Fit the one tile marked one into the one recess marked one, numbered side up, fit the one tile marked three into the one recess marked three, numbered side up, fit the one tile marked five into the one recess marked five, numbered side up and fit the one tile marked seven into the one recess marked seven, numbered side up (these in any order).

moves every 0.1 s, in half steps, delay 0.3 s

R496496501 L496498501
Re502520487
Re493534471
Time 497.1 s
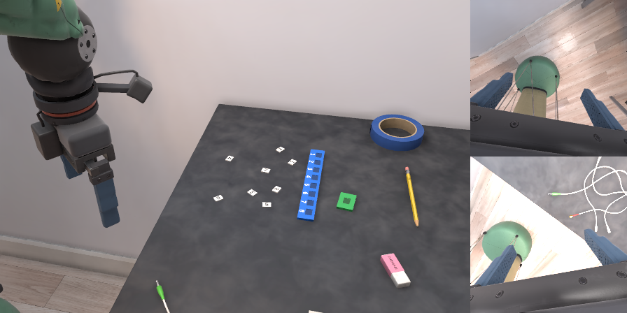C536 R453604379500600500559500419110e422446312 L384582497500600500559500419110e355410535

Re486544460
R496498499e487546462 L496498499
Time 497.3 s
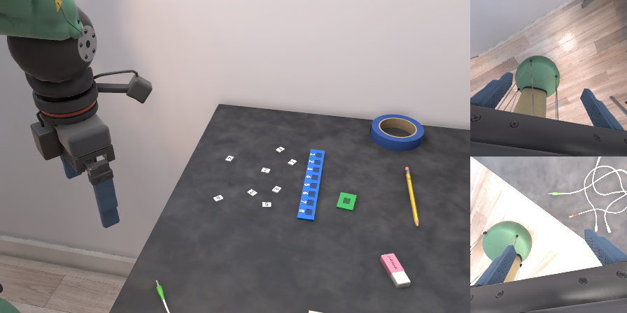C536 R453604379499600500559500419110e422445312 L384582497500600500559500419110e355410535

Re489544463
Re489544465
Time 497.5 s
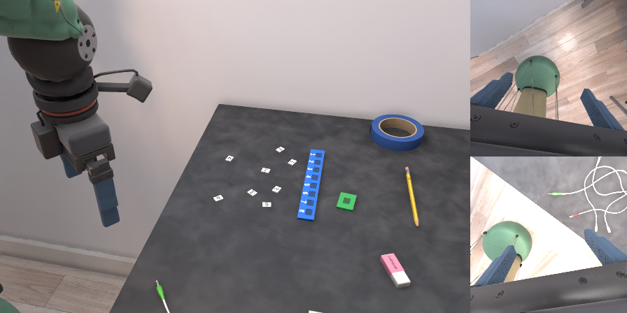C536 R453604379500600500559501419110e421447310 L384582497500600500559500419110e356410535

Re490546469
R498498500e488544470
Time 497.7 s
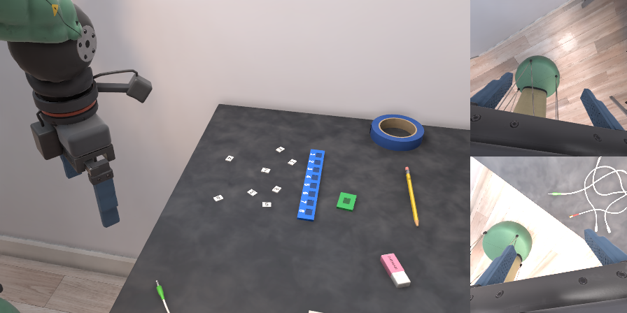C536 R452604378500600500559501419110e419451306 L384582497500600500559500419110e355410535

Re489544472
Re489542472
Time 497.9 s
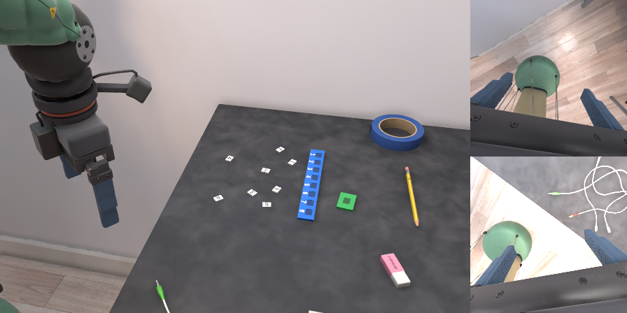C536 R452604378500600500559501419110e417454303 L384582497500600500559500419110e356410535

Re491542475
Re492542477
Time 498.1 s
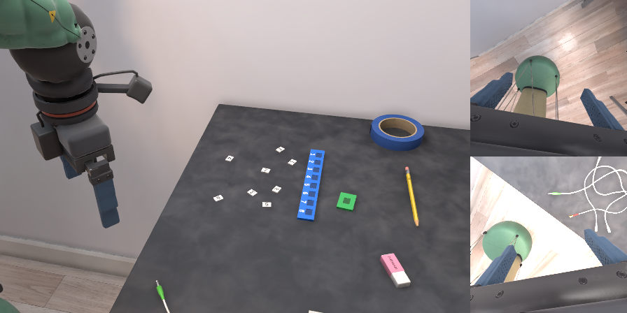C536 R453604378499600500559501419110e415457300 L384582497500600500559500419110e355410535

Re492540479
Re492540479
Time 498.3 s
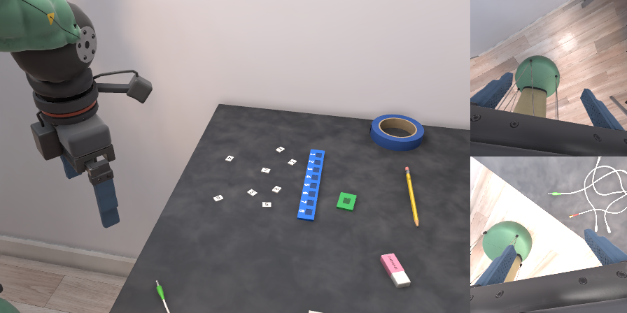C536 R453604379499600500559501419110e413461297 L384582497500600500559500419110e355410535

Re492538481
Re495536485
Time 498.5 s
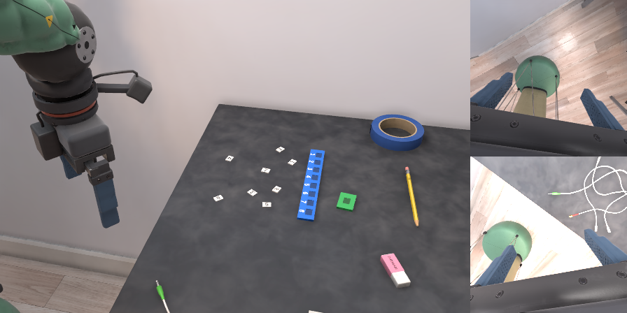C536 R453604378500600500559501419110e412464295 L384582497500600500559500419110e355410535

R499498504500500500460e497538486
R506498509498504502460e509540492
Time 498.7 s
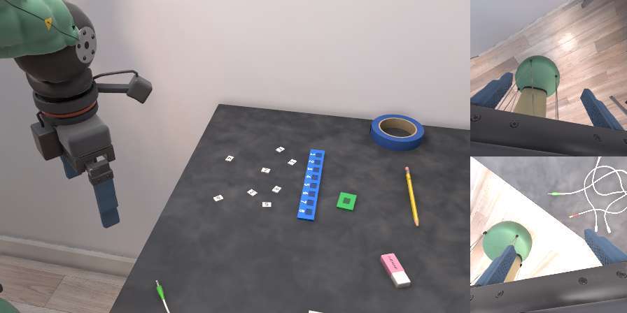C536 R453604378499600500559501419110e410467292 L384582497500600500559500419110e355410535

R515502517497508505460
R532506529495510507460
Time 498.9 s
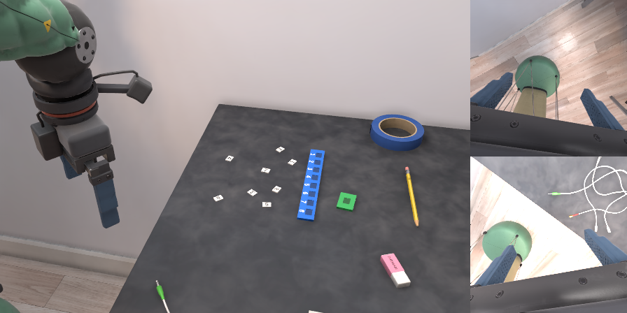C536 R453604379499600500559501419110e409469291 L384582497500600500559500419110e355410535

R545514543494514509460
R556520551494520513460
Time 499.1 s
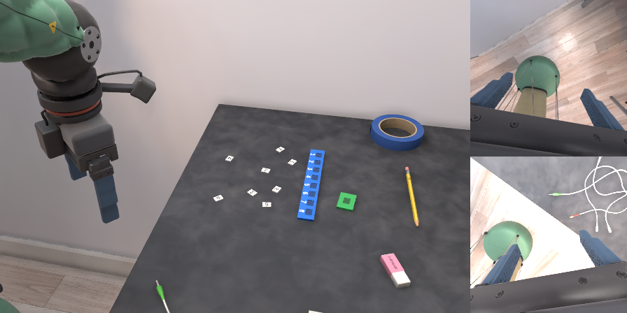C536 R454604380498600500557501418084e409472290 L384582497500600500559500419110e355410535

R563526555495522515465
R566530559493522516500
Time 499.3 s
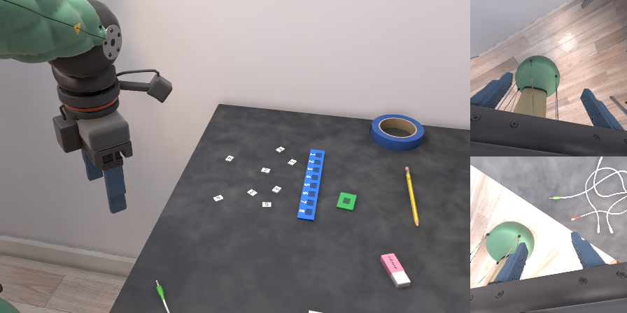C536 R458606383495600498554501416068e412478290 L384582497500600500559500419110e355410535

R564534561493522516500
R567540563495524515500
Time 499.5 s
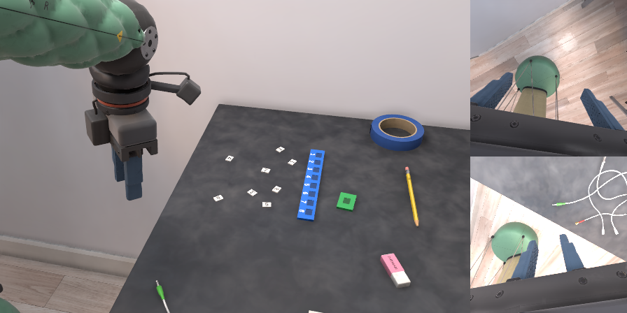C536 R465609389489599497547502412025e418490291 L384582497500600500559500419110e356410535

R569544563495524517500
R569548563497524517500
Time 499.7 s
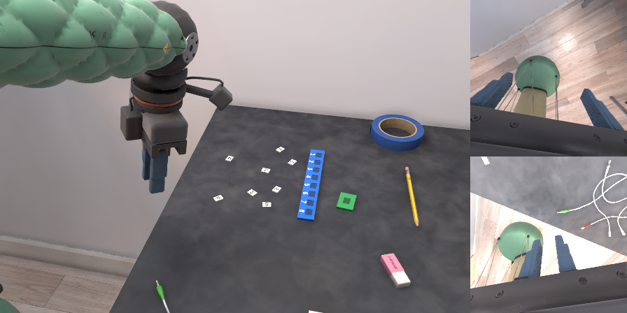C536 R472612395483598495540502408022e423505294 L384582497500600500559500419110e356410535

R567554563497522515500e545624587
R566560561497522515500
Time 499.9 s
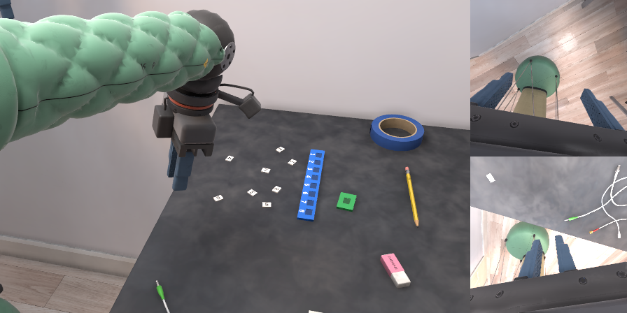C536 R479617402476597495531503405022e428522300 L384582497500600500559500419110e355410535

R569564563499524516500
R568568559499524516500
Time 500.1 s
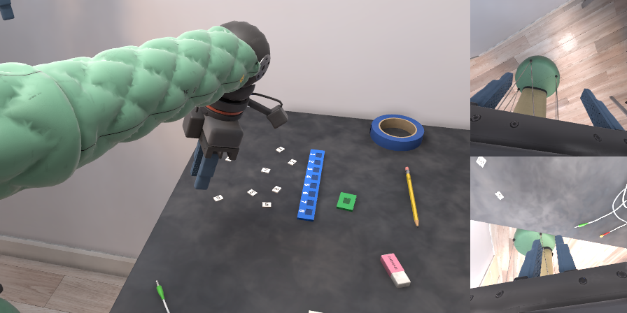C536 R487622408469595497522504403022e433536307 L384582497500600500559500419110e355410535

R563566555501522514500e538578605
R556562551500520512500e535560601
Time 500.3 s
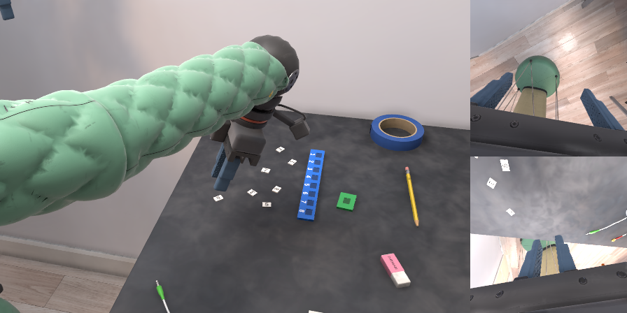C536 R494629415463593499514504401022e437547316 L384582497500600500559500419110e356410534

R546552540499516508500e529546588
R532538529501510506500
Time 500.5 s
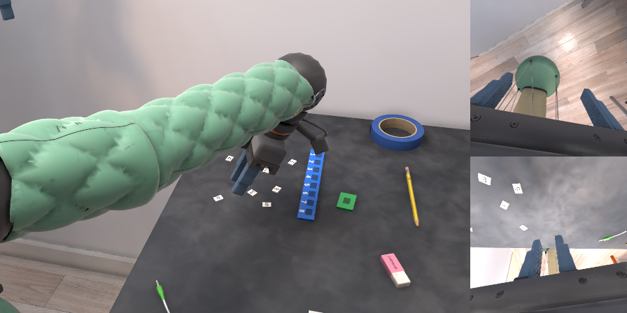C536 R502637422456590502505505400022e441557326 L384582497500600500559500419110e356410534

R519522517500506502500
R509506506500504500500
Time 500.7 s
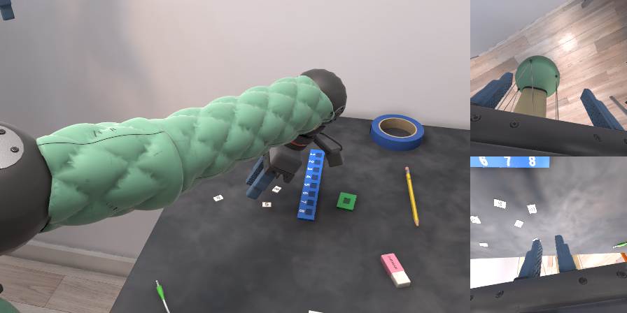C536 R507643427452588505498505400022e444563336 L384582497500600500559500419110e355410534

hold
R498498498
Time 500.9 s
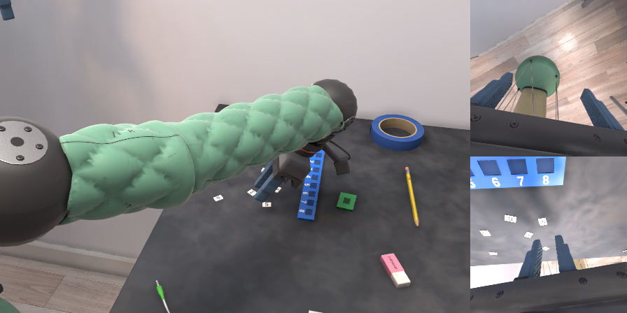C536 R511647430450586507494505400022e446567343 L384582497500600500559500419110e355410534

hold
hold
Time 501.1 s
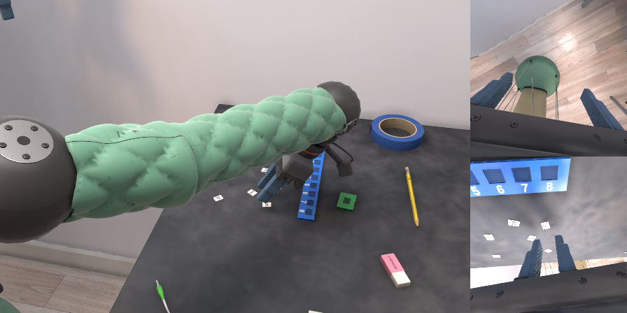C536 R512648430450586508493505400022e446568344 L384582497500600500559500419110e355410534

hold
R496494501
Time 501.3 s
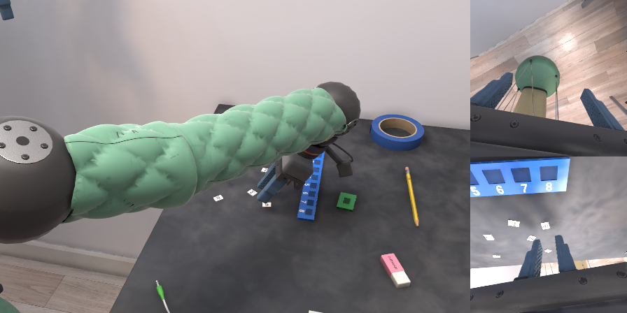C536 R511648430450586508493505400022e446568344 L384582497500600500559500419110e355410534

R496492501
R496492499
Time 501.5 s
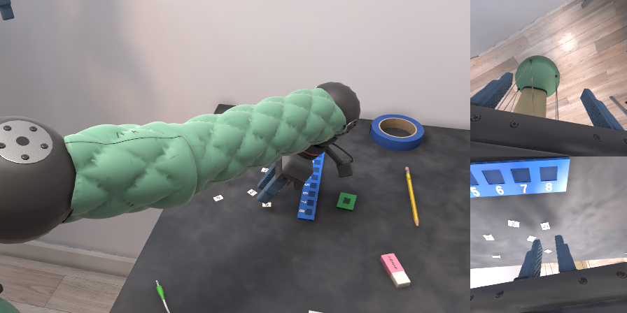C536 R512648430450586508493505400022e446568344 L384582497500600500559500419110e355410534

hold
hold
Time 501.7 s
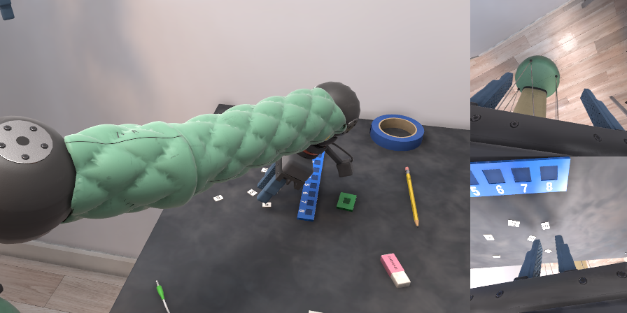C536 R511648430450586508493505400022e446568344 L384582497500600500559500419110e355410534

R498498500
R500504502
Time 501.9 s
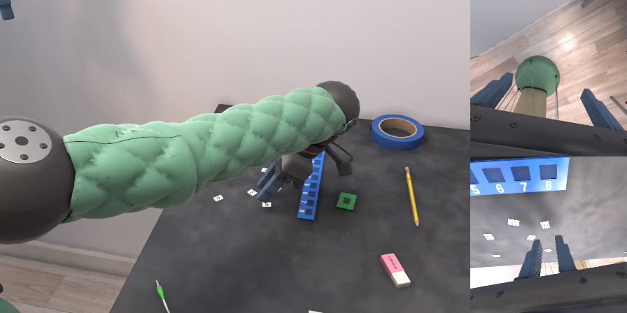C536 R511648430450586508493505400022e446568344 L384582497500600500559500419110e355410534

R502510502
R502512502
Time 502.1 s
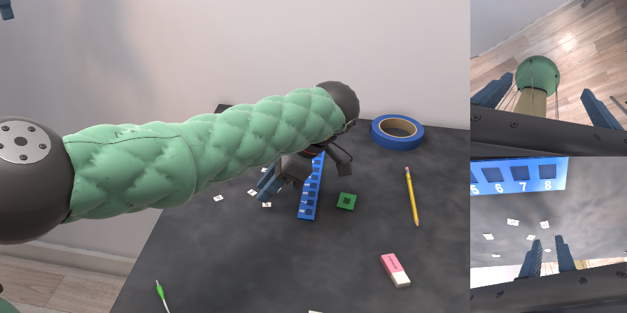C536 R511648430450586508493505400022e446567344 L384582497500600500559500419110e355410534

R500512502502502500500
R500514500
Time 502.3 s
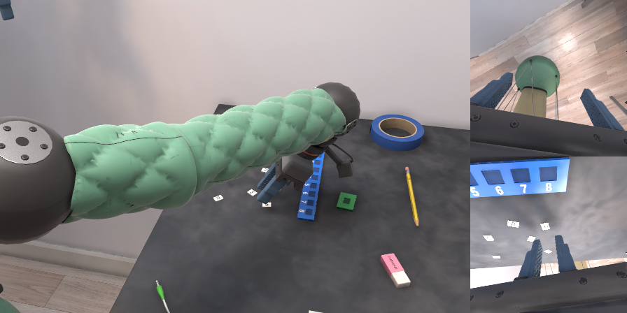C536 R512649430450586508493505400022e446568344 L384582497500600500559500419110e355410534

R500514498
R498510500
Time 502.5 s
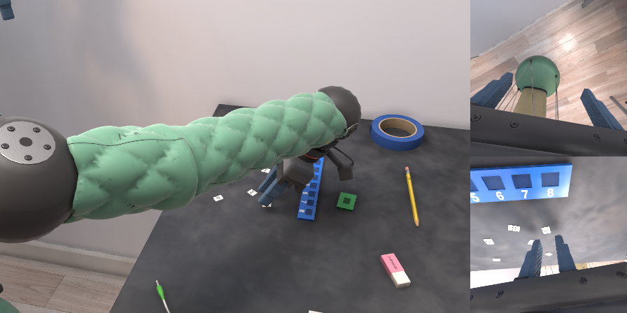C536 R512650430450586508493505400022e446569345 L384582497500600500559500419110e355410534

R498506500
hold
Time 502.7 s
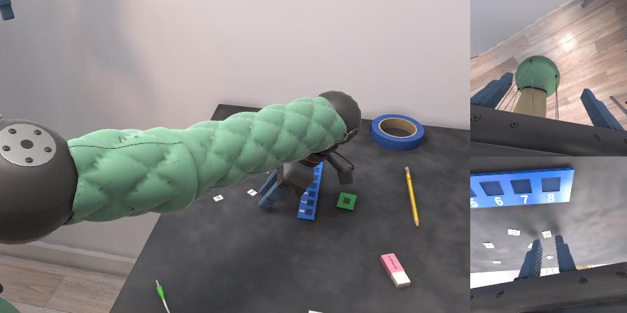C536 R512652430450586509492506400022e446570346 L384582497500600500559500419110e355410534

hold
R498498500500500498478
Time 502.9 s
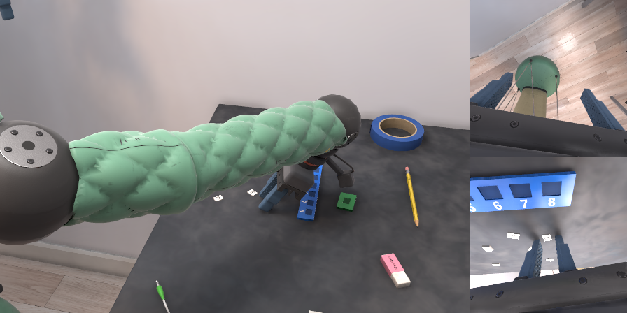C536 R512654430450586509492506400022e446570347 L384582497500600500559500419110e355410534

hold
hold
